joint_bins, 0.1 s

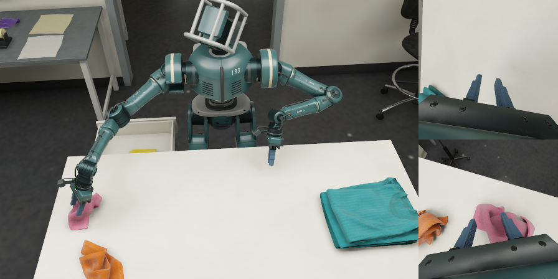R joints 65 52 -54 43 47 -71 -132, 575 -634 884, 23 -41 -89, -85 -53 2, 54. L joints 24 66 -51 144 30 -74 -21, 362 206 872, 54 -14 -83, -84 -1 -55, 29. Torso joints 383. Base. Camera 1593 -52 2281, -70 -1 -71, 3 100 -4

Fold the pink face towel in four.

128 124 128 119 128 133 125 126 128 128 128 128 128 128 128 67 128 128 128 128
